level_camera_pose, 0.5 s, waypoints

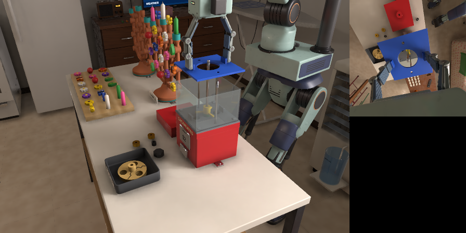R 84 273 765, 0 100 0, 91 0 41, 105. Base. Camera 578, -1 51 86, 100 3 0
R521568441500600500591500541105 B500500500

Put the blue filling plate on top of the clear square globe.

R521572441500600499591500541094
